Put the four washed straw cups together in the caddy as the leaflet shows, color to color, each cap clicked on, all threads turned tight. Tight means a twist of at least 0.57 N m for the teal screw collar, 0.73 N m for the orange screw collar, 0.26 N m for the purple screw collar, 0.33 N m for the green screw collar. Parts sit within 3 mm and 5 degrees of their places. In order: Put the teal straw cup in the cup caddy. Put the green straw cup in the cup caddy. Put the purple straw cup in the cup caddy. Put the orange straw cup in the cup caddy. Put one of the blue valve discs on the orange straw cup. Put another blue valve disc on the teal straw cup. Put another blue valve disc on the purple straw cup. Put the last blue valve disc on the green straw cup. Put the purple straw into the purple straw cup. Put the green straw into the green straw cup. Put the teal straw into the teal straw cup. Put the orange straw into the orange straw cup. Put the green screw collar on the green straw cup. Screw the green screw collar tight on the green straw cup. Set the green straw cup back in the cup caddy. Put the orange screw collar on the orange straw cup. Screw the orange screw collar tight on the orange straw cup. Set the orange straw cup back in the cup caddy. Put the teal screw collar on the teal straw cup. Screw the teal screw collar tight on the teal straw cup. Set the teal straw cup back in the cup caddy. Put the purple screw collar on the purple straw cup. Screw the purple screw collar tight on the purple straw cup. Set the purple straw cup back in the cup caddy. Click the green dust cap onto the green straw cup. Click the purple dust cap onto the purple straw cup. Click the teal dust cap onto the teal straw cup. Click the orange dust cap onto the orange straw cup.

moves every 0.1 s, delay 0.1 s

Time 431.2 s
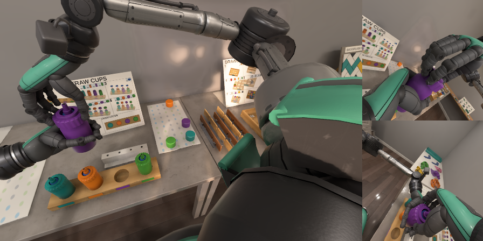C543 R437554314498600497401498488052t514512625i521577625m504581626r487576622l473575609e540522345 L444570317600506507507498400012t516473623i521440624m505452622r487445621l472431608e400582206 E456542

R497500500500549499500t500501500m500498500 L498499503501485500500
R497500501500542499500t500499500i501500500m500499500e473478493 L498499502501487500500
R498500501500530499500t500498500i501501500m500501500r500499500l500501500 L498499501500491500500
R500500501501514499500t500497500i501502500m500501500r500501500l500502500
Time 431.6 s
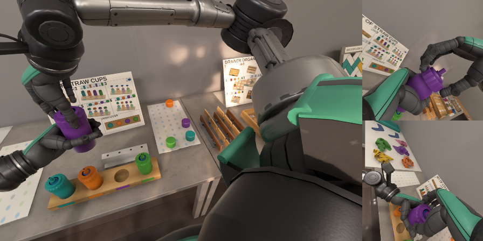C543 R435554314496600497420499560052t515513625i521577625m504582626r487578622l473575609e531512343 L444570319595506531531499405012t516474623i521440624m505452622r487446621l472431608e399581198 E456542

R502501500501496499500t500497500i500503500m500502500r500501500l500503500 L500501501499501500500t501474493i500513496m499503499r501504499
R503500500501479499500t500496500i500503500m500502500r500502500l500504500 L500501500499506500500
R503500501501464500500t500495500i500508500m500506500r500509500l500510500 L501500499500511500500
R503500501501454501500r501510500l500512500e526520506 L502500498500515499500i499511497m500502499
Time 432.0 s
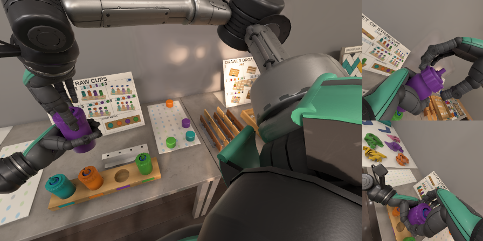C543 R436555314498600498412499548059t515509625i522581625m504585626r487580622l473579609e535516344 L443570319596506527527498404012t516474623i522441624m504452622r488445621l472431608e400582200 E456542

R504500501501449502500m500502500r501507500 L501499498499517499500
R503500501501448502500i499502500r500501500 L500499497499517500500
R502500502501448502500t501500500 L500500497500516500500
R501500503501448501500r500499500 L500500497500516500500
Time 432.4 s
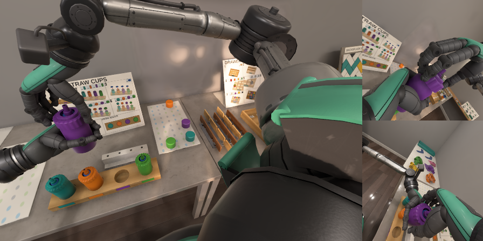C543 R437555314498600498403497474067t515506625i521587625m504588626r487588622l472590609e539525346 L444571317600505503503497400012t516473623i522440624m504451622r488445621l472431608e401582209 E456542

R501500503501447501500e473512501 L500500497499517500500e499491525
R501500502500446501500 L499499497499517500500
R501500502501446501500 L499499497500517500500
R501500503501446501500e454502492 L500500497500517500500
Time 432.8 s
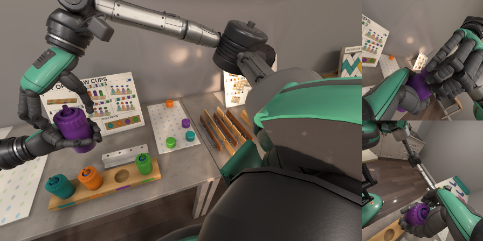C543 R438555315498600498443497418067t515506625i521588626m504588626r488588622l472590609e530529346 L444570315598505481481496402012t516473623i522440624m504451622r488445621l472431608e401579217 E456542

R500500502501450501500t500503500i500496500m500495500r500495500l500496500 L500499497500515500500
R499500502501457501500t500509500 L499499497500513500500
R500500501501469500500i500496500m500495500r500495500l500496500 L500499498500510500500
R501500500502485499500t500503500i500495500m500495500r500495500l500496500 L501499499
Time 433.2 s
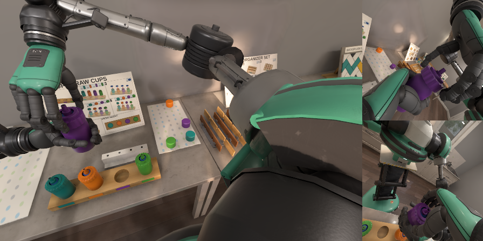C543 R438555316497600496518497402058t515511625i521584626m504584626r488584622l473585609e509530341 L443570312590504457457497410012t516473623i522440624m504451622r488445621l472431608e404575230 E456542

Rt500498500
Rt500509499i500496500m500497499r500496500l500496500 L501499499500500501500
Rt501523496i500490499m500494498
R499500500500500500500t501532493i500486498m500492498 L500500500
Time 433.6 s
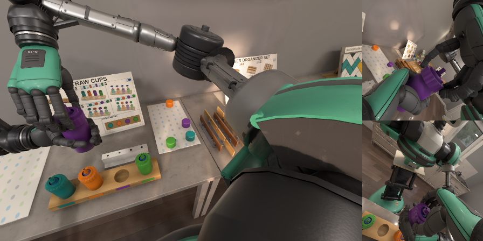C543 R438555316498600498526498403053t516514625i521580626m504582626r488579622l473581609e507530341 L443570312589504455455496411012t516473623i522440624m504451622r488445621l472431608e404574230 E456542

Rt501524495i500488498
Rt500519497m500490499r500496500l500496500
Rt499511498i500493499m500493499
R501499499t498508499i500495500m500494499 Lt501474493r500505498
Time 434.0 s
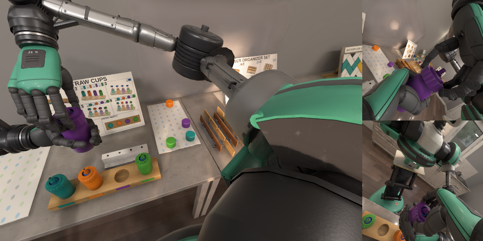C543 R438555317498600498526498403050t517515624i521579625m504582626r488576622l473578609e507530340 L443570312589504455455497411012t516474623i522440624m504451622r488445621l472431608e404574230 E456542

R501499499500507500500t498506499i500497500 L501499500500498500500
R501499499500521500500t498505500i499498500m500496500e520499508 L501500501500494500500
R501500498499534499500t499505500i499499500 L501500502500489501500
R501499497499545499500t500505500 L502500502500486501500
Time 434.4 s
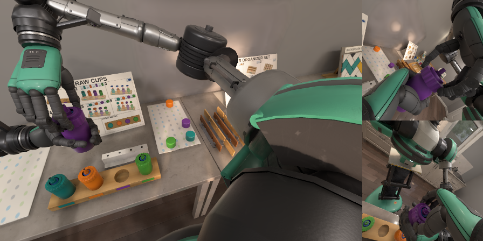C543 R438555316498600498512498401052t515513624i521579625m504581625r488575622l472576609e511530342 L443570313591504459459497409012t515473623i522440624m504451622r487446621l472431608e404575228 E456542

R500499497499552499500e548497511 L502499502500484500500
R500499497499554499500 L501499502500483500500
R499499497499553499500 L501499502500483501500
R498500497499553499500e535486500 L500500502500483501500e495504473
